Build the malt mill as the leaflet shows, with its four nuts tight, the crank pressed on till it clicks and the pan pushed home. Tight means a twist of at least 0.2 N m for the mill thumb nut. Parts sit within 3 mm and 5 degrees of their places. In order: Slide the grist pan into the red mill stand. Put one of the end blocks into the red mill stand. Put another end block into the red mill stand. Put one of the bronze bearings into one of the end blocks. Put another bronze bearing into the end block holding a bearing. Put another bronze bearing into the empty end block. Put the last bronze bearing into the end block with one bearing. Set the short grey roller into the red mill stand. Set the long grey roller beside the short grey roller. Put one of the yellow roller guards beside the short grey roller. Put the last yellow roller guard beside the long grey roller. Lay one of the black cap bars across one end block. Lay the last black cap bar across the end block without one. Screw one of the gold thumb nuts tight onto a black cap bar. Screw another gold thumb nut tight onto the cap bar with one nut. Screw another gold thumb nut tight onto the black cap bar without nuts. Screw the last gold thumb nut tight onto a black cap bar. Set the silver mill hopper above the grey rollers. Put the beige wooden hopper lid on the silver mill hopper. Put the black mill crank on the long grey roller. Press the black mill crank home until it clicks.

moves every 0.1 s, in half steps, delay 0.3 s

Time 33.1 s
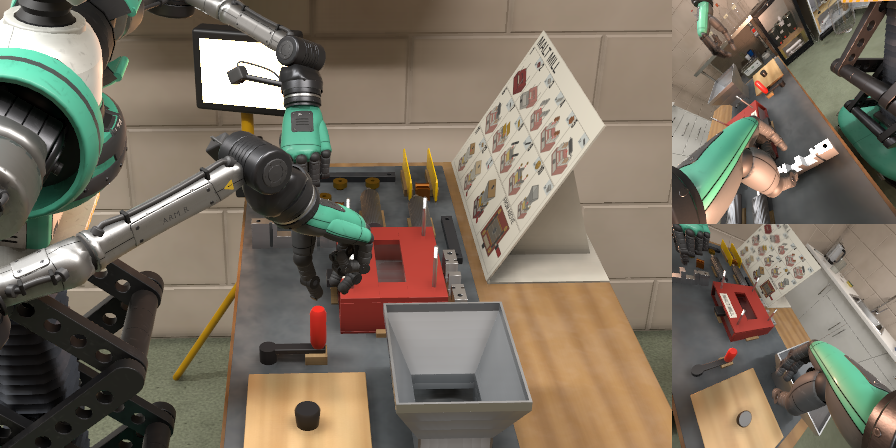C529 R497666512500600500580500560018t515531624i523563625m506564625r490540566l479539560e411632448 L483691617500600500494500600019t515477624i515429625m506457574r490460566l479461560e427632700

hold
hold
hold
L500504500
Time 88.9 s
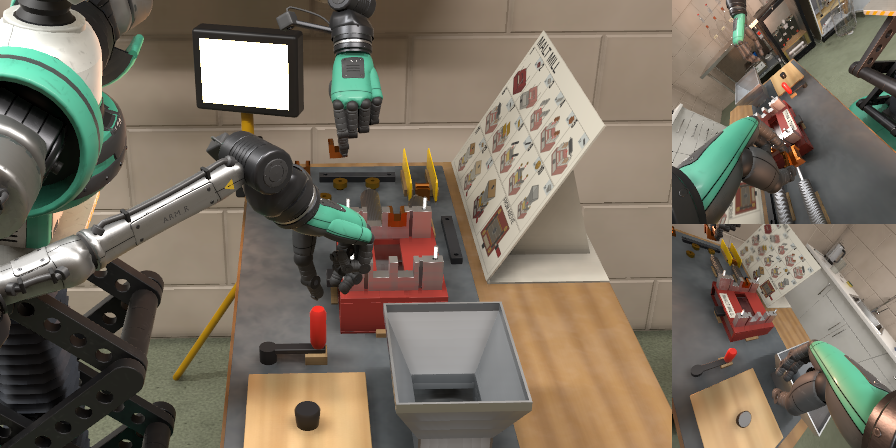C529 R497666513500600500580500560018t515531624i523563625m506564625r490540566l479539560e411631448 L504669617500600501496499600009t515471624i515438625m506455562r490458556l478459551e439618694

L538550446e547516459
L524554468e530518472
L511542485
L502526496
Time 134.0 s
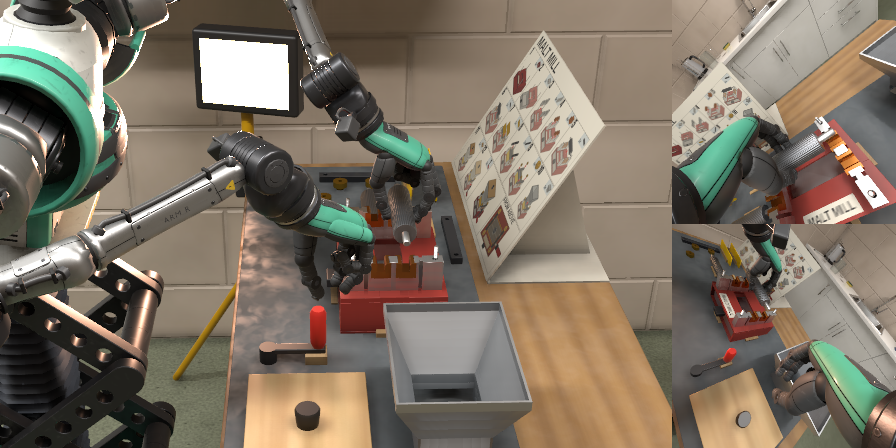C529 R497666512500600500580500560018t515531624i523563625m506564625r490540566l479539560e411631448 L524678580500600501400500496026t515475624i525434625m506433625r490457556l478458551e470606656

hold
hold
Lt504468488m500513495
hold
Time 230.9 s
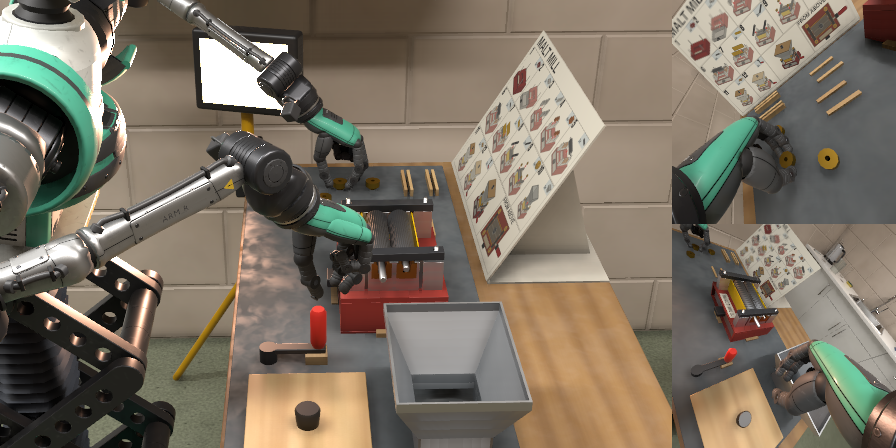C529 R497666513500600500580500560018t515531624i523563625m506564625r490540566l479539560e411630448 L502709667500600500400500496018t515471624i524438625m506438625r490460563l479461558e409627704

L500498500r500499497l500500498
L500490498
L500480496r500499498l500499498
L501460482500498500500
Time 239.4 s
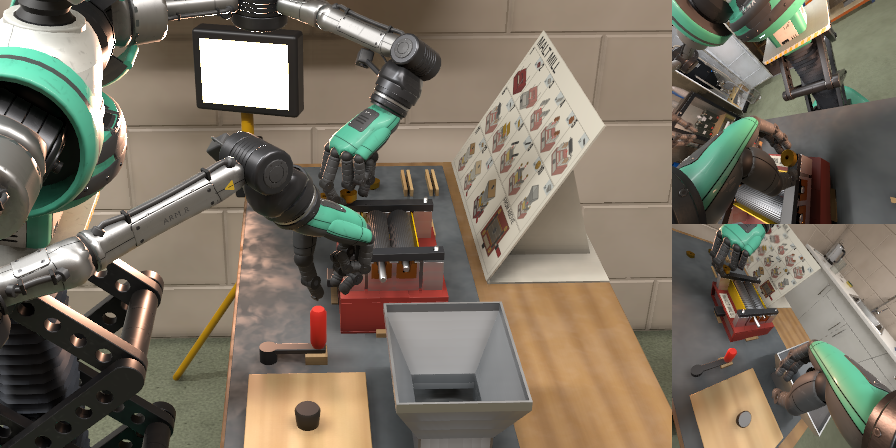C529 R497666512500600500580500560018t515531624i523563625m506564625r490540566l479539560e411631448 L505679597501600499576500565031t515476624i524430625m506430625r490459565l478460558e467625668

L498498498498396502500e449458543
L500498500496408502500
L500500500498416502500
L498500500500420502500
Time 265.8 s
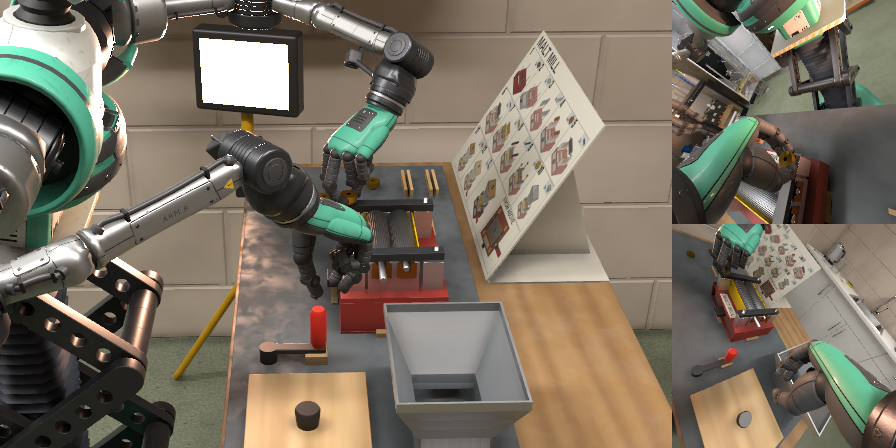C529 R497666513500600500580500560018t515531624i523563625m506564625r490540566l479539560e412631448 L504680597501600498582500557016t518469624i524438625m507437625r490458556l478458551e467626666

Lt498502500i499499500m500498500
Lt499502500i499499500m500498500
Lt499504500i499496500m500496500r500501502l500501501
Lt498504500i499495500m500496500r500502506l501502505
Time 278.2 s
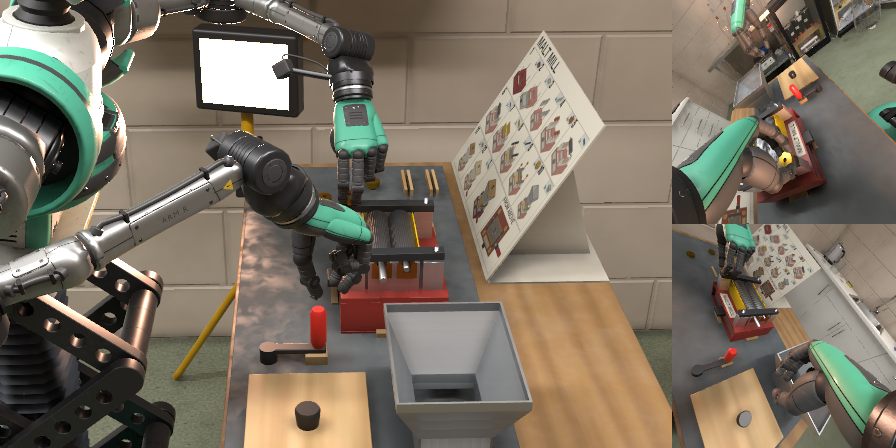C529 R496666512500600500580500560018t515531624i523563625m506564625r490540566l479539560e411631448 L504679597500600498491502600015t518469623i524439624m506437625r490457556l478458551e451630686

hold
hold
L506498500500512498500
L506498500500526498500
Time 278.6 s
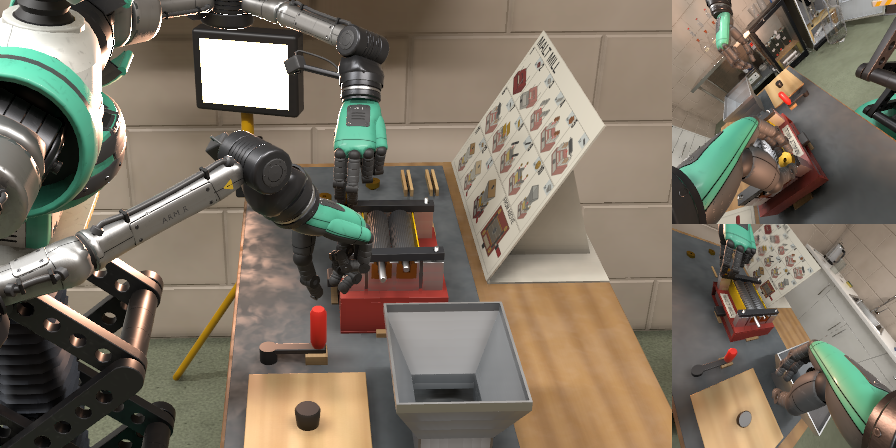C529 R496666513500600500580500560018t515531624i523563625m506564625r490540566l479539560e411631448 L504679597500600498506502600015t518469623i524439624m506437625r490457556l478458551e453631684

L506498500498540498500t490477491e524500478
L506498498498548498500
L506498498500544498500
L504498496500534498500t488479491m500511495
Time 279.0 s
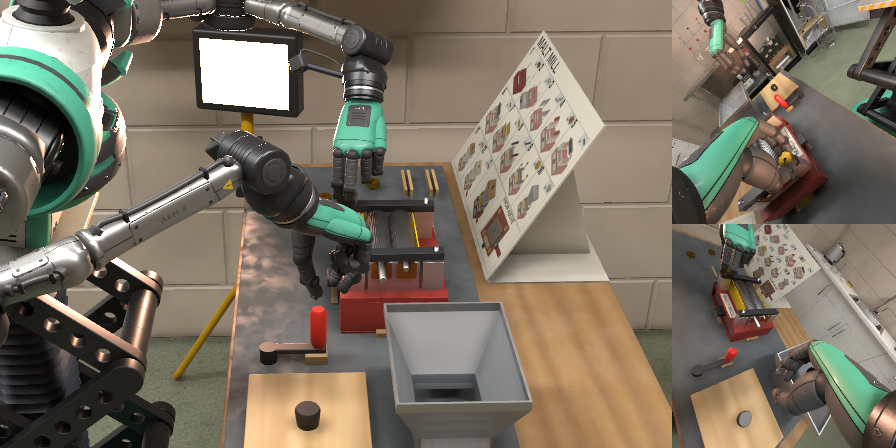C529 R496666513500600500580500560018t515531624i523563625m506564625r490540566l479539560e411631448 L504679598500600498516502599015t518468623i524439624m506437625r490457556l478458551e454632683

L504498496500520498500
L504498496498510500500
hold
hold
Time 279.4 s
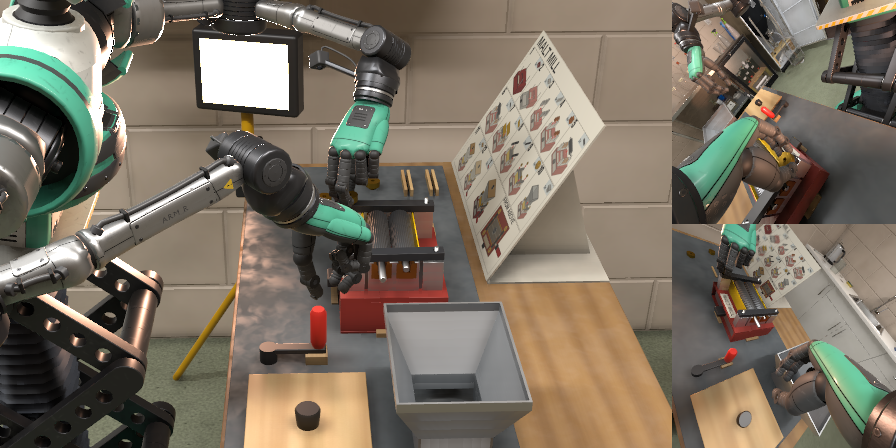C529 R497666513500600500580500560018t515531624i523563625m506564625r490540566l479539560e411631448 L504679598501600498541501591014t519467623i524439624m506437625r490457556l478458551e459632678

L506498496500512498500
L506498498500522498500
L508498497500534498500
L506498496500540500500
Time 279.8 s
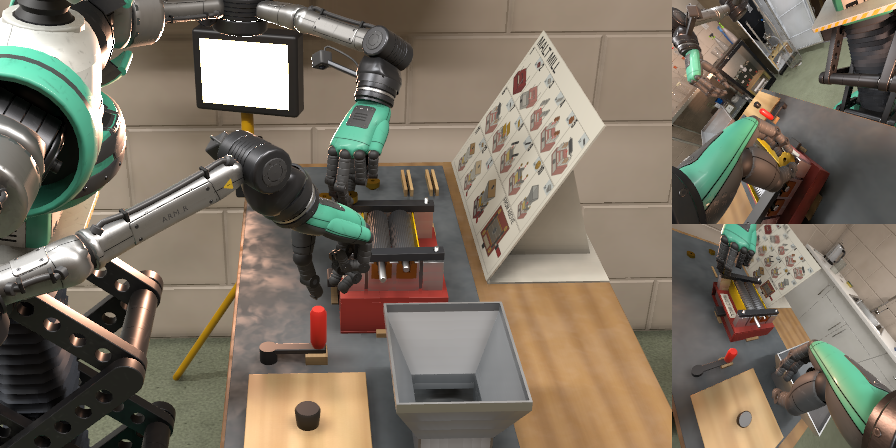C529 R496666513500600500580500560018t515531624i523563625m506564625r490540566l479539560e411631448 L504679598500600498543502590014t519467623i524439624m506436625r490457556l478458551e459633677

L506498496498538500500e524494470
L506498496498530498500
L504498496500518498500
Lt487479491m500513494
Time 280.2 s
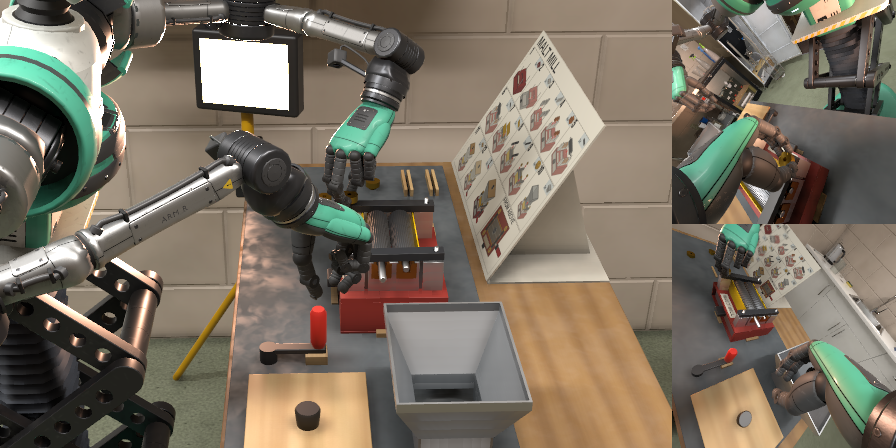C529 R496666513500600500580500560018t515531624i523563625m506564625r490540566l479539560e411631448 L504679598500600498561501579014t520467623i524439624m506436625r490457556l478458551e462633673

hold
hold
L506498496498516500500
L508498497498528498500
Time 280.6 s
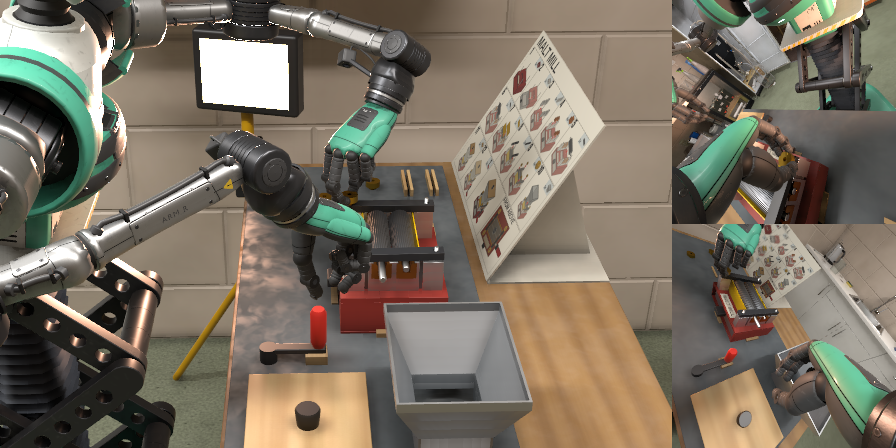C529 R496666513500600500580500560018t515531624i523563625m506564625r490540566l479539560e411631448 L504680598500600498568501573014t520467623i524439624m505436625r490457556l478458551e464632671

L506498494498532498500
L506498494500530498500
L506498496500520500500
L506498494498510500500
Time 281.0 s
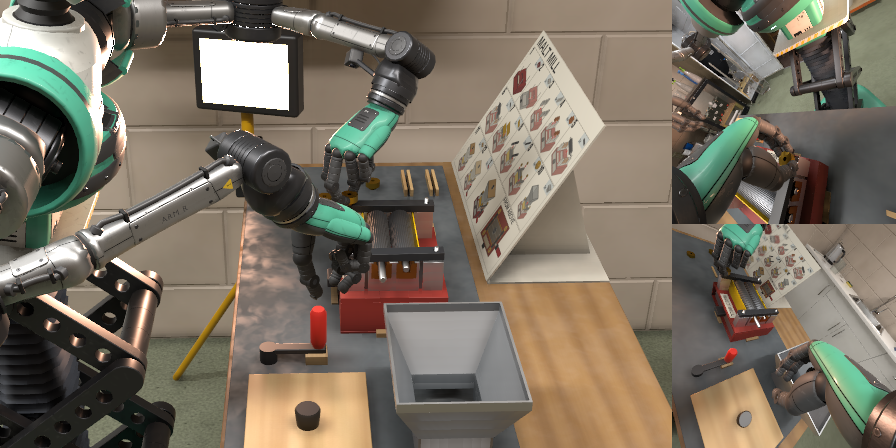C529 R496666513500600500580500560018t515531624i523563625m506564625r490540566l479539560e411631448 L505680598500600498576501565013t522466623i524439625m505436625r490457556l478458551e466632669

hold
hold
Lt494487495i499507498m500510496
Lt496496499i500502500m500504499
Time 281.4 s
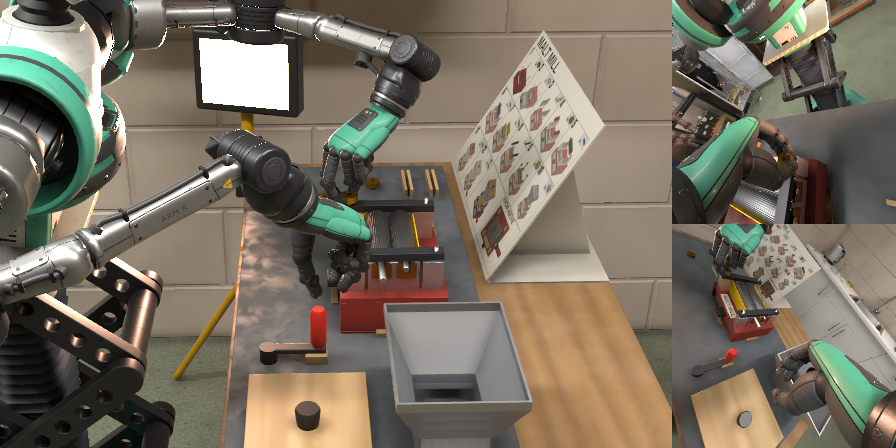C529 R496666513500600500580500560018t515531624i523563625m506564625r490540566l479539560e411631448 L504680598500600498582501557012t521465623i523440624m506436625r490457556l478458551e467632666

Lt500501500i500499500m500499500
Lt498501500m500499500
Lt497502500i499499500m500498500
Lt497502500i499499500m500498500
L502498496t497506500i499496499m500495499r500501501l500501501
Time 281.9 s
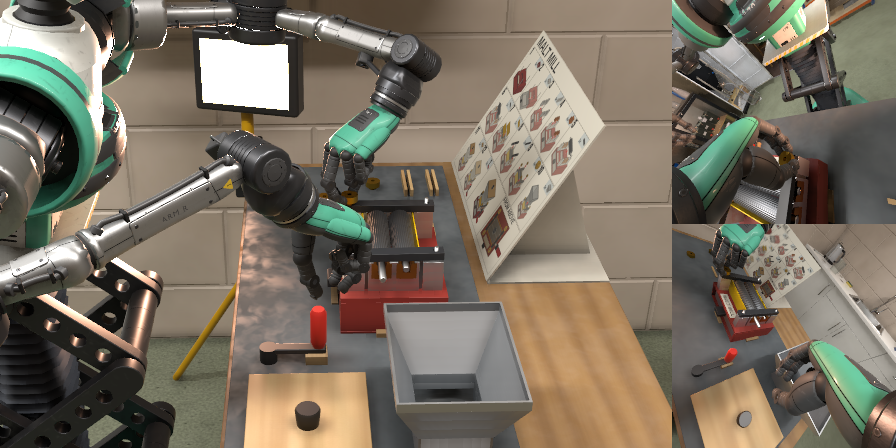C529 R496666513500600500580500560018t515531624i523563625m506564625r490540566l479539560e411631448 L505679598500600498583501556015t524466623i524438625m506434625r490457556l478458551e467632665

Lt495509501i500494500m500495500r500500503
Lt494509501i500493500m500498500r500501504l500501504
Lt496505501r500502507l501503505
Lt498502500i500499500l501502506
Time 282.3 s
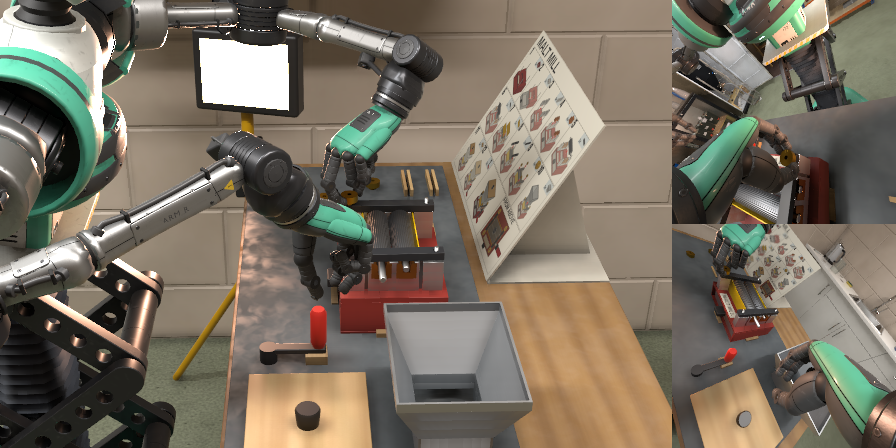C529 R497666512500600500580500560018t515531624i523563625m506564625r490540566l479539560e411631448 L505679597500600498583501556024t521471623i523433625m506430625r490458557l478459551e468632665

Lt499500500r500501505
Lr500500502l500499503
Lr500500502l500500502
Lr500500501
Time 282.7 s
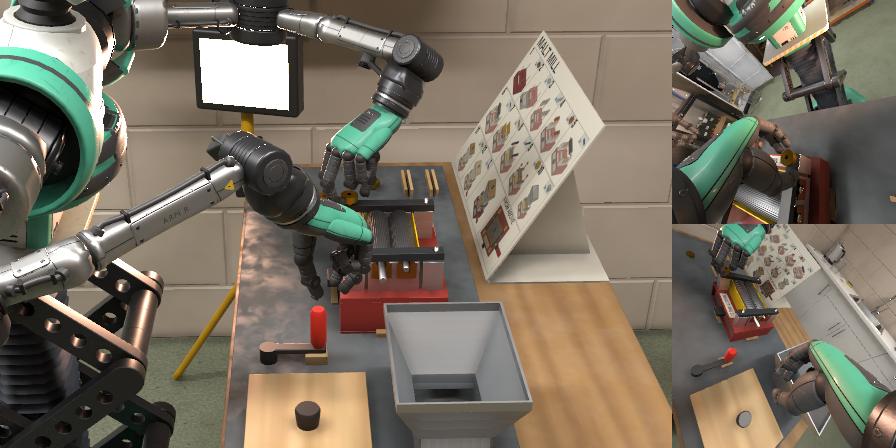C529 R497666512500600500580500560018t515531624i523563625m506564625r490540566l479539560e411631448 L505679597500600497583501556034t516478624i524428625m506429625r490460564l479461557e468632665

L500498500
L500492500
L500480502t499503500i500497500m501497500
L501460508
L503444518500496500500
L504436534500484500500t500501500m500499500e486468527
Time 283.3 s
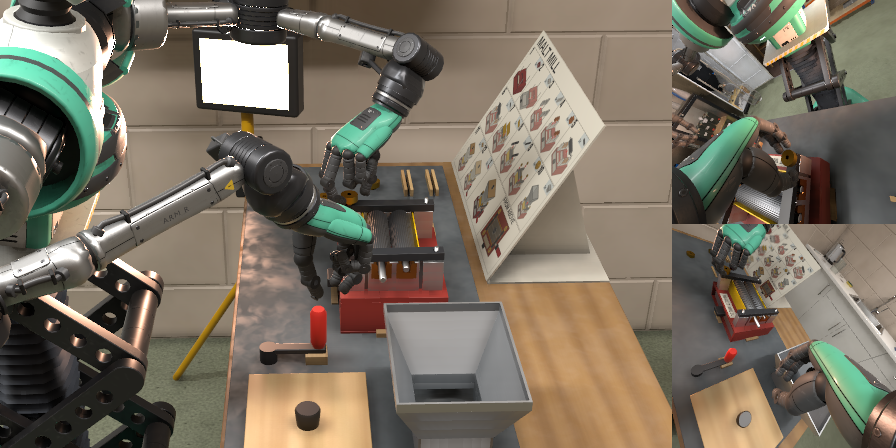C529 R497666513500600500580500560018t515531624i523563625m506564625r490540566l479539560e411631448 L505678597500600497583501556034t516478624i524428625m506429625r490460566l478461560e468632665

L505440548502470500500
L506460559502456500500
L508480563500444500500
L509498569500438500500
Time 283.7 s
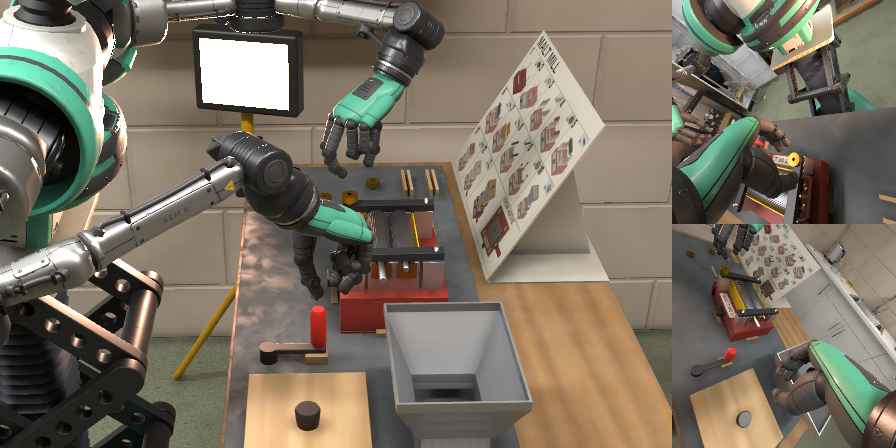C529 R497666512500600500580500560018t515531624i523563625m506564625r490540566l479539560e411631448 L506667602501600497579501562039t515480624i524426625m507426625r490460566l478461560e466628668

L509510571500436502500
L509522575500436502500e432502559
L511530577502436500500e428500555
L511538579502436500500e428502549
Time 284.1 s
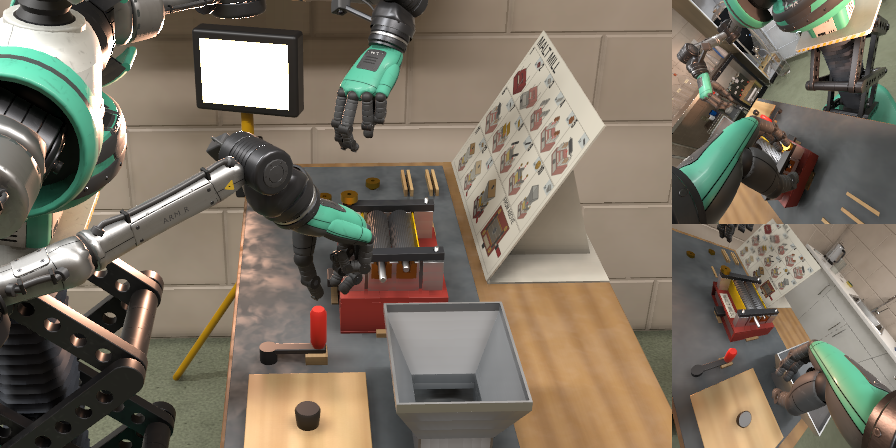C529 R497666513500600500580500560018t515531624i523563625m506564625r490540566l479539560e411631448 L509664615502600498548501587039t515480624i524426625m506426625r490460566l478461560e457626680

L511544579500436500500
L511548579500438500500
L511550579500438500500
L509554577500436500500
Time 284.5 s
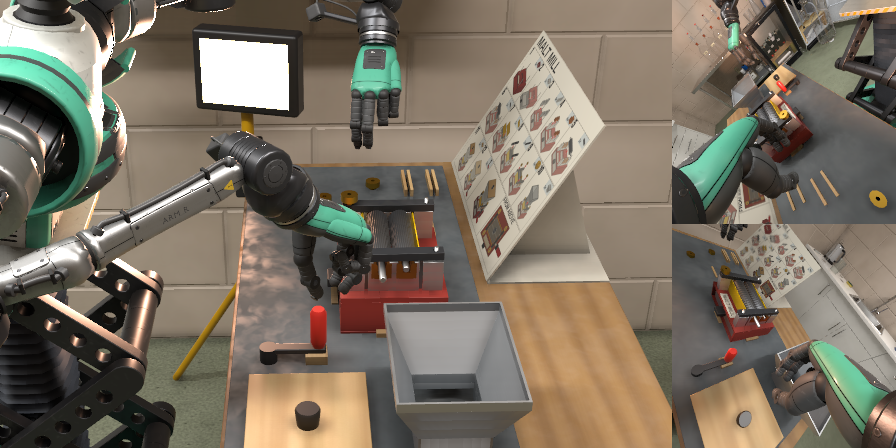C529 R497666512500600500580500560018t515531624i523563625m506564625r490540566l479539560e411631448 L511671631501600500504500600039t515480624i524426625m506426625r490460566l478461560e444627692

L509554575500436500500
L509554569500436500500
L508552565502438500500
L508550561502438500500
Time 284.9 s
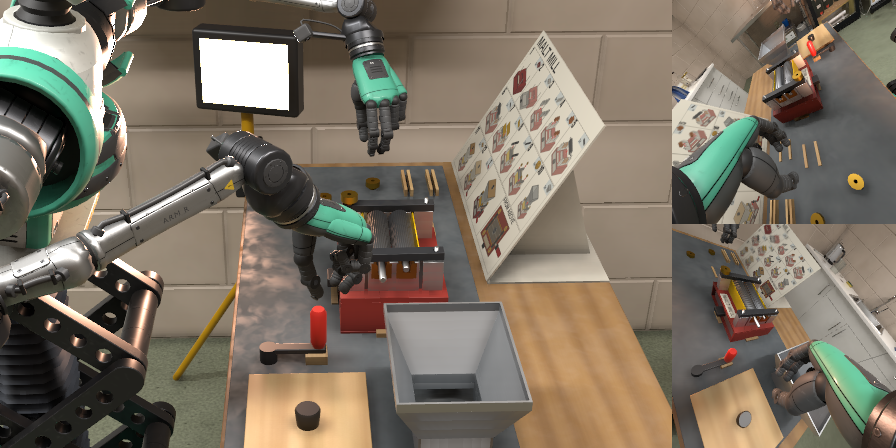C529 R497666513500600500580500560018t515531624i523563625m506564625r490540566l479539560e411632448 L514681647501600500460501592039t515480624i524426625m506426625r490460566l478461560e430628699

L506546555500440500500
L505546544500450500500
L504542534500464500500
L502534522502480500500
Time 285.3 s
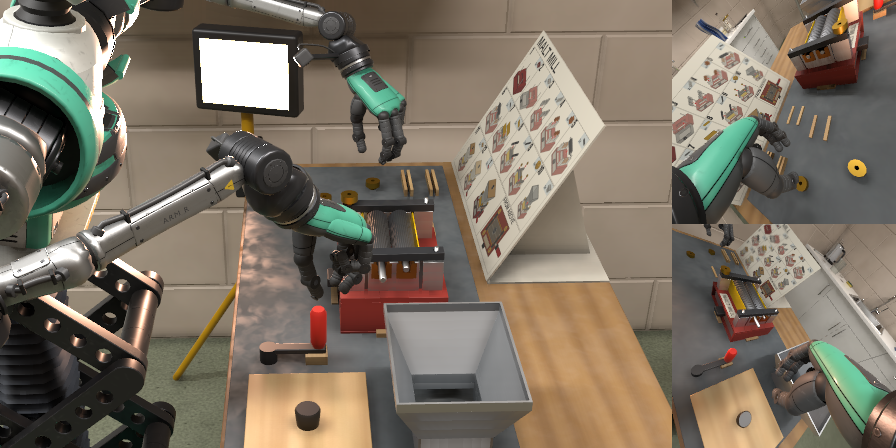C529 R497666513500600500580500560018t515531624i523563625m506564625r490540566l479539560e411632448 L516692660500600500424500565039t515480624i524426625m506426625r490460566l478461560e422629702

L503522510
hold
hold
L498500500
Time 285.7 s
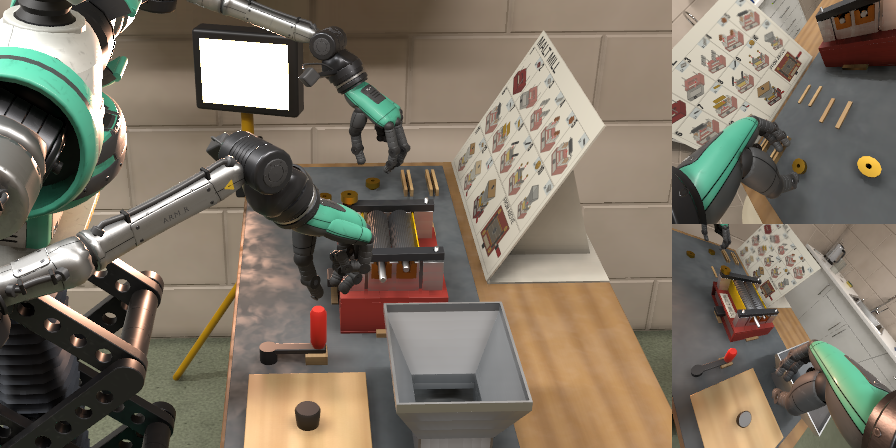C529 R497666513500600500580500560018t515531624i523563625m506564625r490540566l479539560e411632448 L517700667500600500412500547039t515480624i524426625m506426625r490460566l478461560e419630702

hold
hold
hold
L498504500
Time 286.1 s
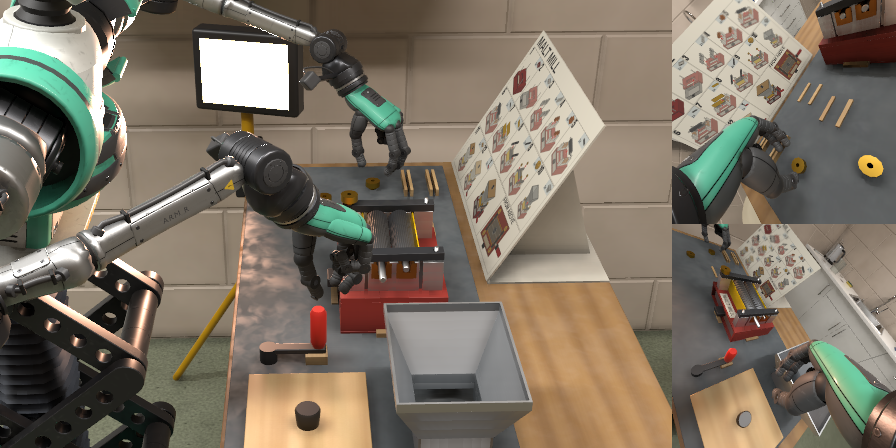C529 R497666513500600500580500560018t515531624i523563625m506564625r490540566l479539560e411632448 L517701667500600500412500547039t515480624i524426625m506426625r490460566l478461560e419630702

L496508502
L492518501
L492526501498500500500
L494530502
L498526500
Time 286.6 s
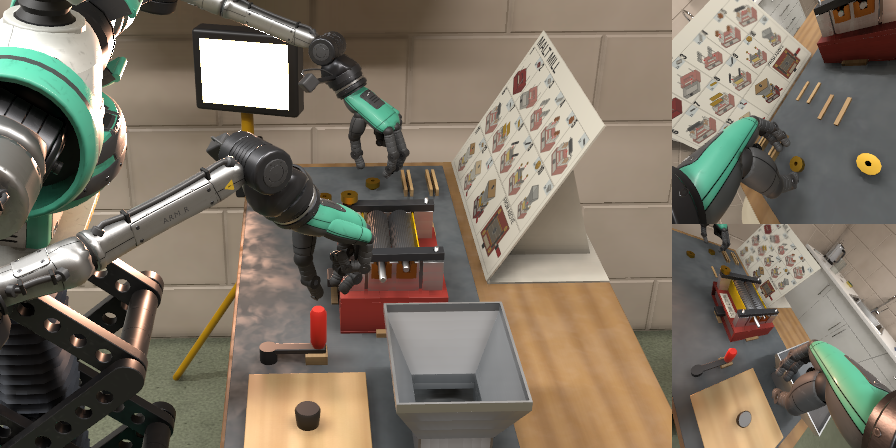C529 R497666512500600500580500560018t515531624i523563625m506564625r490540566l479539560e411632448 L517702667500600501412500547039t515480624i524426625m506426625r490460566l478461560e419630702

L500516500
L500510500
hold
hold
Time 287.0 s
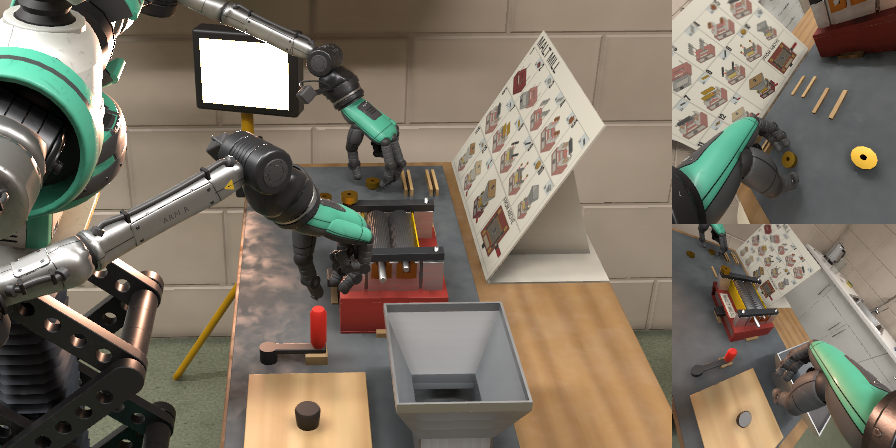C529 R497666513500600500580500560018t515531624i523563625m506564625r490540566l479539560e411632448 L516708667500600500412500547039t515480624i524426625m506426625r490460566l478461560e419631702

hold
Lt500495500i500504500m500504500
hold
Li500504500m500504500
Lt500496500i500504500m500504500
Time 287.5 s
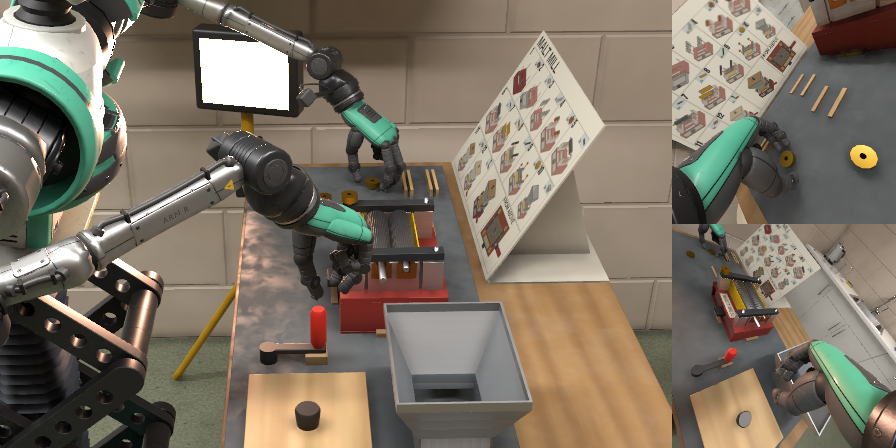C529 R497666513500600500580500560018t515531624i523563625m506564625r490540566l479539560e411632448 L516709667500600500412500547039t515480624i524426625m506426625r490460566l478461560e420632702

Li500504500m500504500
Lt500496500i500504500m500504500
Lt500496500i500504500m500504500
Lt500496500i500504500m500505500
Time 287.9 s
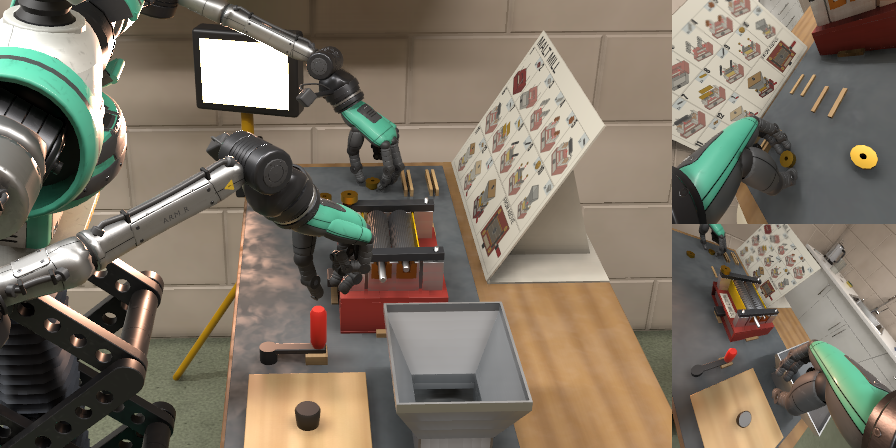C529 R497666513500600500580500560018t515531624i523563625m506564625r490540566l479539560e411632448 L516708667500600500412500547028t515474624i524431625m506432625r490460566l478461560e420632702

Lt500496500i500504500m500500501
Lt500501500i500504500m500499500
Lt500496499i500501500m500503499
Lt501489497i499504499m500507498r500500498l501499498
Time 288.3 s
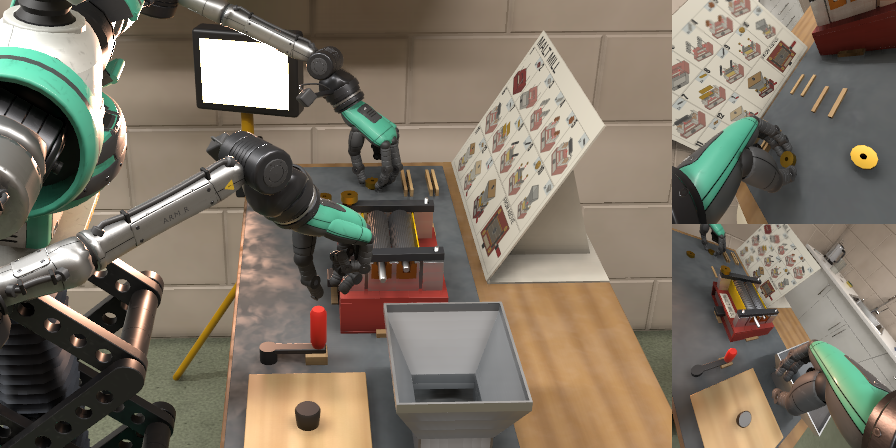C529 R497666513500600500580500560018t515531624i523563625m506564625r490540566l479539560e411632448 L516708667500600500412500547020t515471625i524436625m506435626r490460566l478461560e420632702

Lt501488497r500500497
Lt501487496i499505498m499506497r500500497l501499497
Lt501487496m499507497r500500497
Lt501486496i499506498m499508497r500500497l500500498
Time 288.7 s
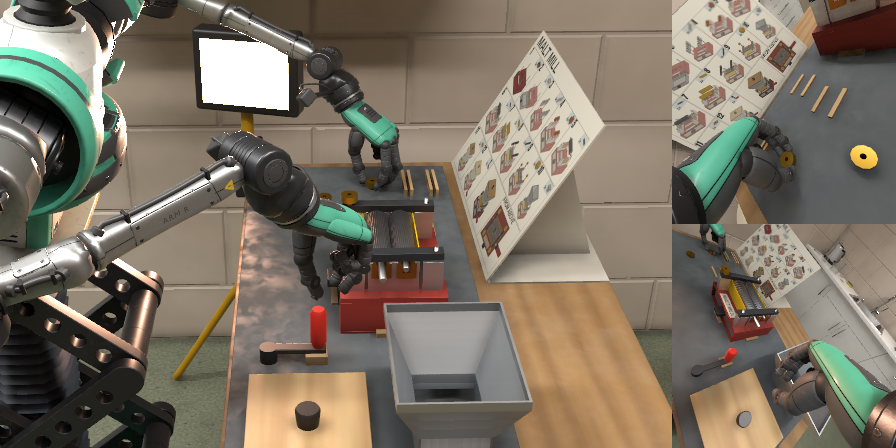C529 R497666513500600500580500560018t515531624i523563625m506564625r490540566l479539560e411632448 L516708667500600500412500547018t515470624i524437625m507436626r490460565l479461559e420632702

Lr500500497l500500498
Lr500500497l500500498
hold
L500496500t500485496i499507498r500499497l500499498
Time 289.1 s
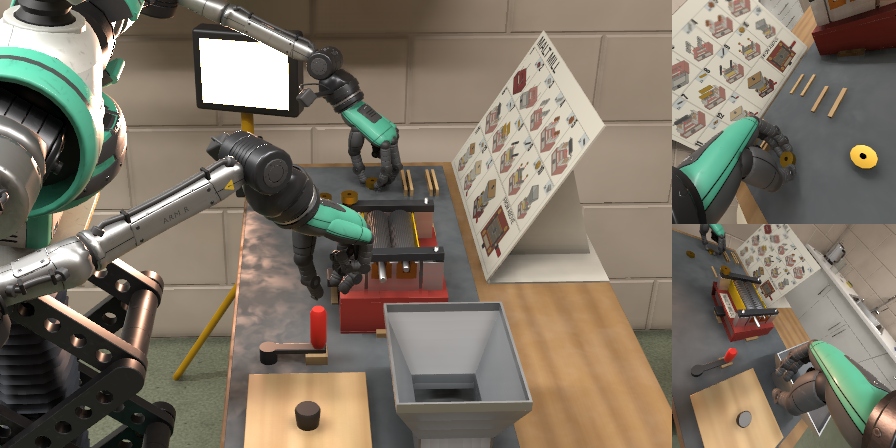C529 R497666513500600500580500560018t515531624i523563625m506564625r490540566l479539560e411632448 L516708667500600500412500547017t516469624i523437625m506436625r490460561l479460556e420632702

L500488500500498500500m500508497l500499498
L500476494500492500500m500509497l500499498
L503464482500480500500t501484495r500499499e496484502
L508454464500466500500i499507498l500499499
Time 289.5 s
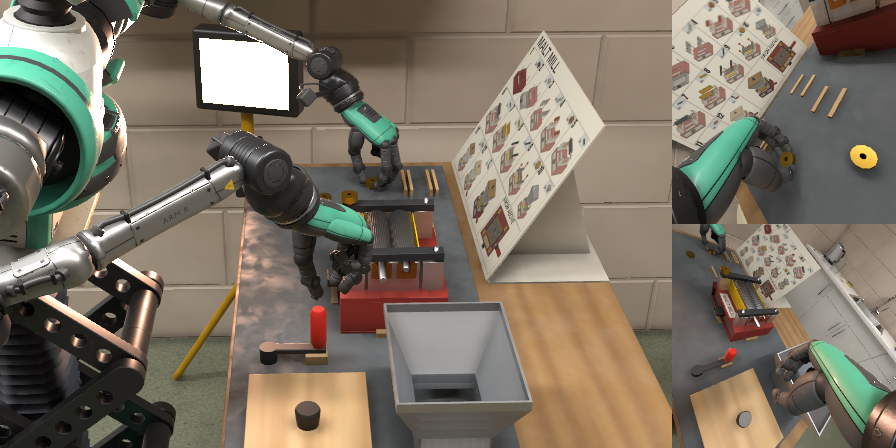C529 R497666513500600500580500560018t515531624i523563625m506564625r490540566l479539560e411632448 L516708667500600500412500547017t515469624i523437625m506436625r490459558l479460553e420632702

L516448449502452500500t501483494i499508498m500510496r499499499
L521448431502444502500t501481493i499509497r499499499
L525442422500442500500m500511495
L528440414500444498500t501481494r500499499
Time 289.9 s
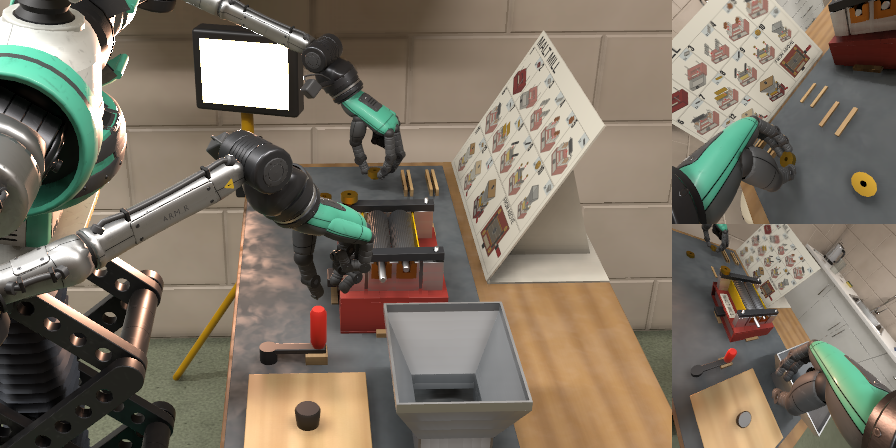C529 R497666513500600500580500560018t515531624i523563625m506564625r490540566l479539560e411631448 L517700662500600500405500531017t515469624i523438625m506436626r490458557l478458551e419629702

L528442412500446500500
L528442408500448500500e603500453
L528444406502448500500e610494441
L528448406502448502500e613494426
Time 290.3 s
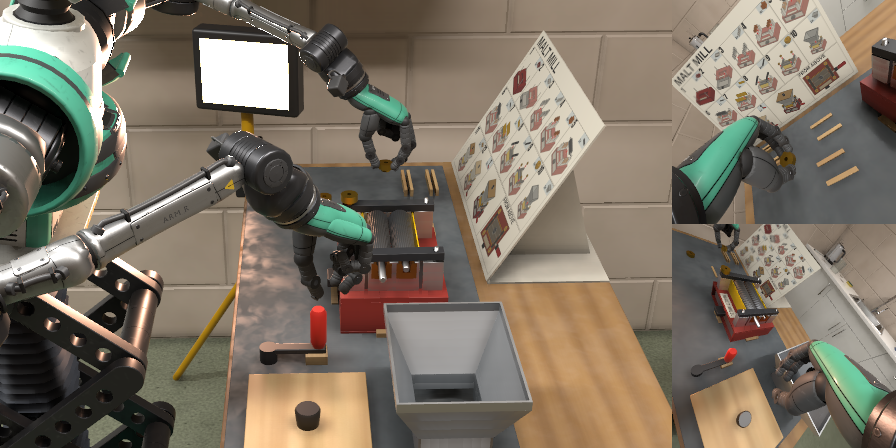C529 R497666513500600500580500560018t515531624i523563625m506564625r490540566l479539560e411631448 L521689646501600500400500491017t515469624i524438625m506437625r490457556l478458551e429630699

L529452404500448502500e610492411
L529456402500448502500e605490397
L529462402502444500500e598490382
L529472406502442500500e585494375
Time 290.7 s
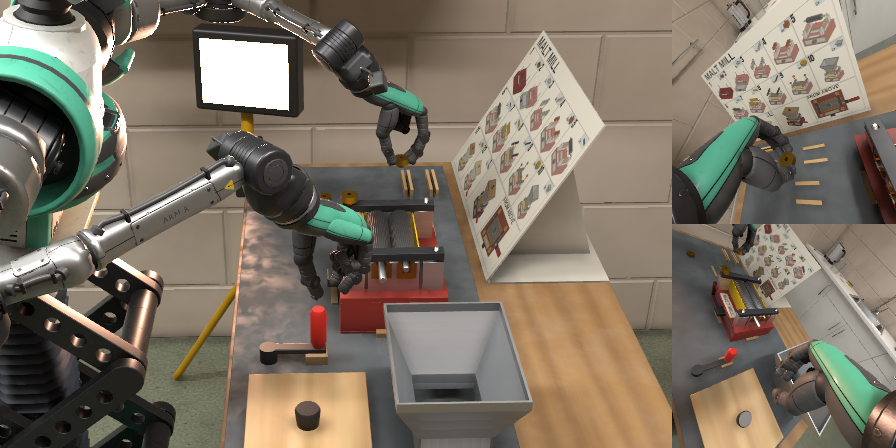C529 R497666513500600500580500560018t515531624i523563625m506564625r490540566l479539560e411631448 L527678627501600500410500456017t515469624i524438625m506437625r490457556l478458551e449630688

L526486414500442500500e567486376
L519504427500450500500e548480391
L514516449502464500500e528480420
L508522470502480500500e516486449
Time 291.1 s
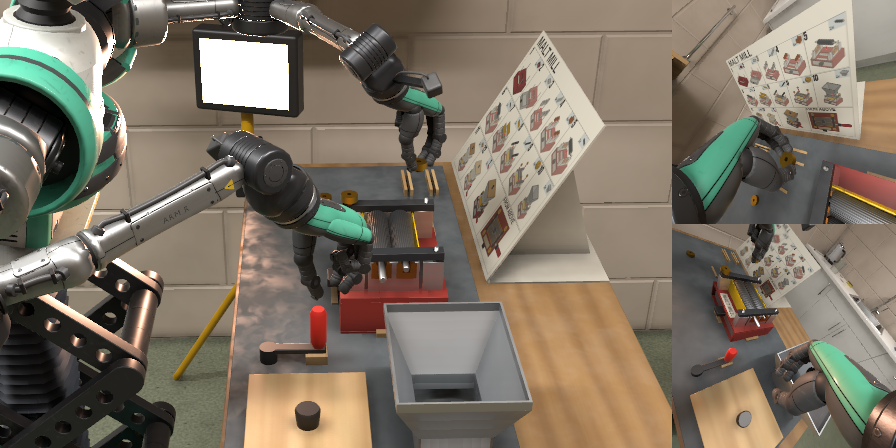C529 R497666512500600500580500560018t515531624i523563625m506564625r490540566l479539560e411631448 L532671608500600500435500424017t515469624i524438625m506437625r490457556l478458551e468628664

L505516488e505488480
L500508498e500490498
hold
hold
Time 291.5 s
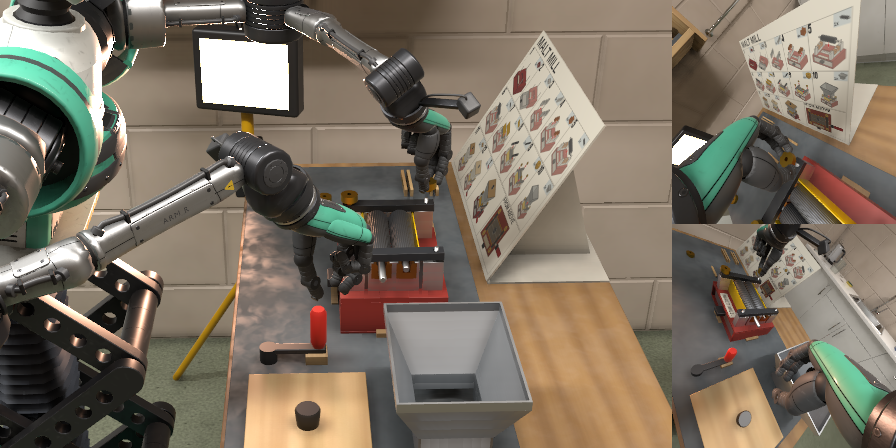C529 R497666512500600500580500560018t515531624i523563625m506564625r490540566l479539560e411631448 L534675598500600501453501411017t515469624i524438625m506437625r490457556l478458551e475624646

hold
hold
hold
hold
hold
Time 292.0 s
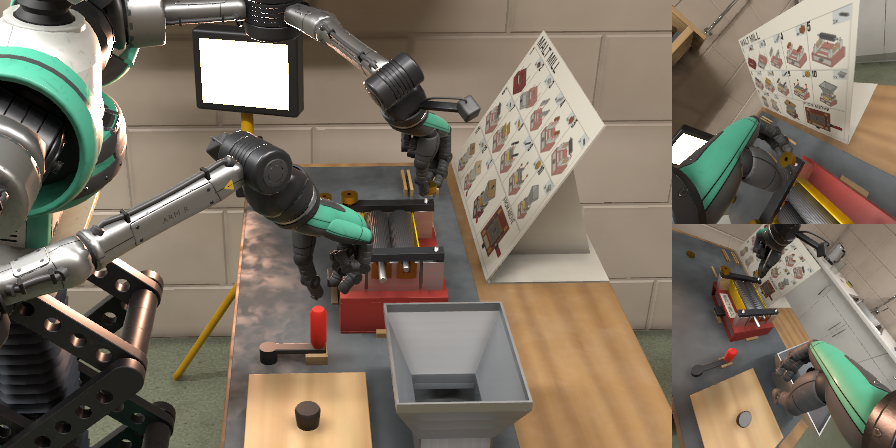C529 R497666512500600500580500560018t515531624i523563625m506564625r490540566l479539560e411631448 L534675598500600501453501412017t515469624i524438625m506437625r490457556l478458551e475623646

L498500498
L496502496500500502500e500490496
L496504496e500486496
L498506498e500488496
L500508500e500494498
L502504500e500498498
L500502500
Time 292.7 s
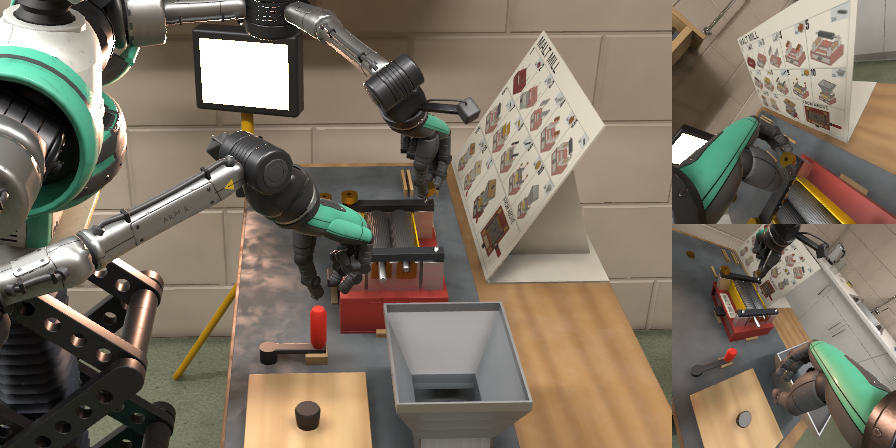C529 R497666512500600500580500560018t515531624i523563625m506564625r490540566l479539560e411631448 L534676597499600500453500412017t515469624i524438625m506437625r490457556l478458551e475622645

L498502500
hold
L498502500
hold
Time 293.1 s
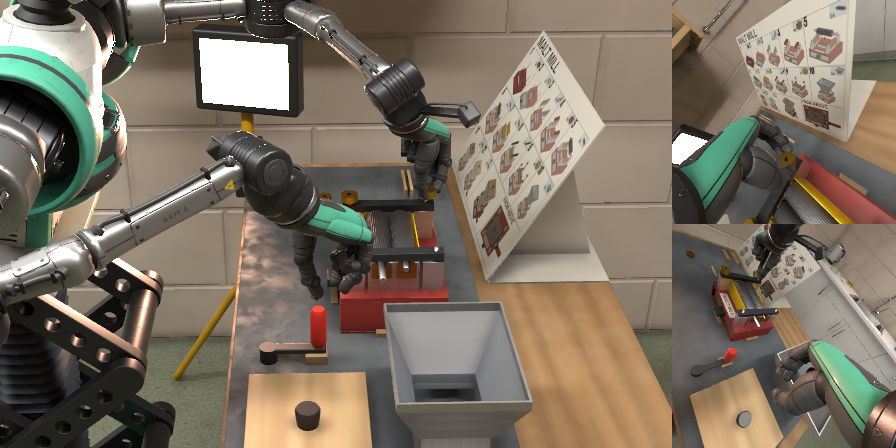C529 R497666512500600500580500560018t515531624i523563625m506564625r490540566l479539560e411631448 L534677597499600501453500412017t515469624i524438625m506437625r490457556l478458551e475621645

L500504498
hold
L500502500
hold
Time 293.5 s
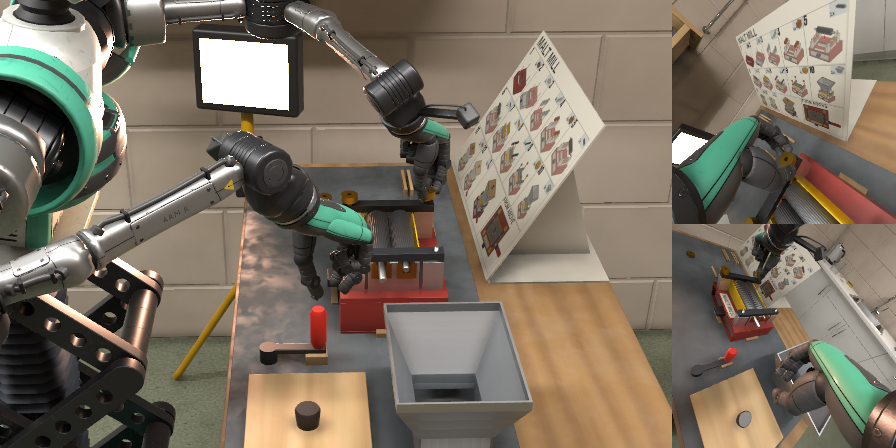C529 R497666513500600500580500560018t515531624i523563625m506564625r490540566l479539560e411631448 L534677597499600501453500412017t515469624i524438625m506437625r490457556l478458551e475621645

hold
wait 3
L500502498500522500500t502479492m499512495
L498502500500550500500t502478492i498509497
L498502500498584500500
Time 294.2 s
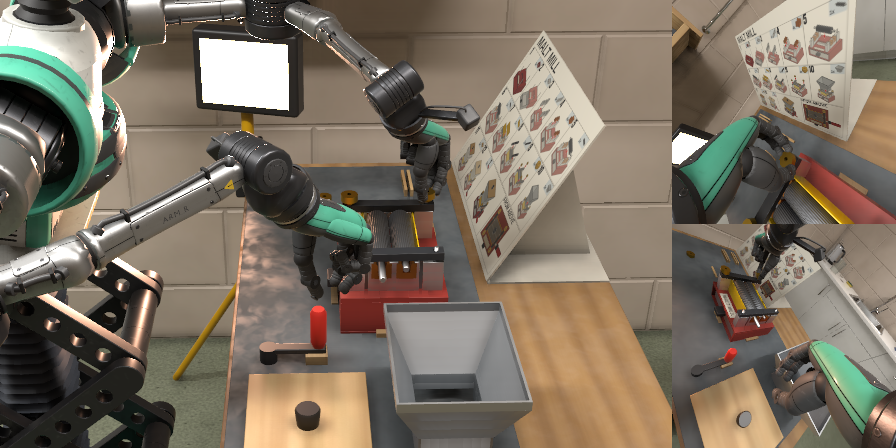C529 R497666513500600500580500560018t515531624i523563625m506564625r490540566l479539560e411631448 L534678597499600501453500412016t515469624i524438625m506436625r490457556l478458551e475622645

L498502500498606500500e463486594
L496502500498618500500
L496502502498620500500e447494595
L496502502498618500500
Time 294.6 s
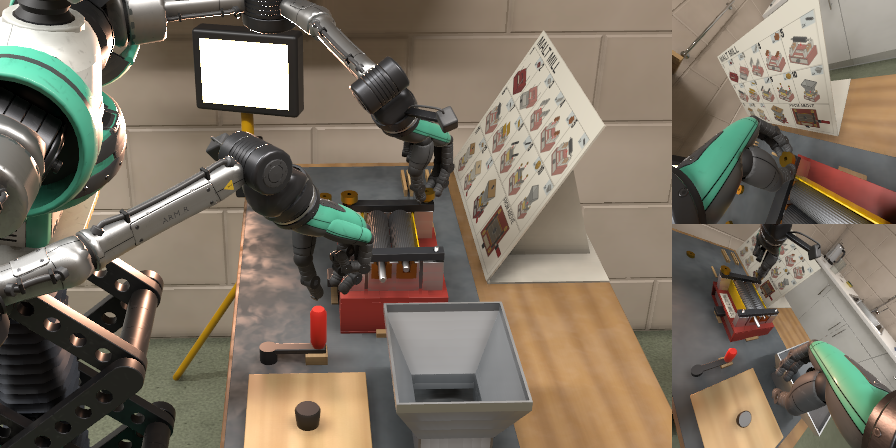C529 R497666512500600500580500560018t515531624i523563625m506564625r490540566l479539560e411631448 L534678597499600501428500431016t515468624i523438625m506436625r490457556l478458551e473621653

L496502502498614500500
L498502502496604500500e469504540
L498502502496594500500
L498500502496588500500
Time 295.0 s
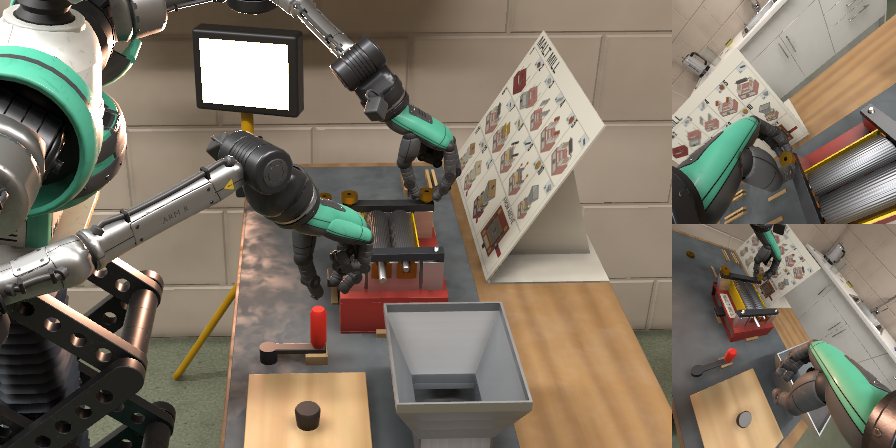C529 R497666513500600500580500560018t515531624i523563625m506564625r490540566l479539560e411631448 L533678597500600501400500506016t516468624i523438625m505436625r490457556l478458551e464619671

L500500500498586500500
L500500500498588500500
L500500500498592498500e526556466
L500502500498602500500t500479493i499510497
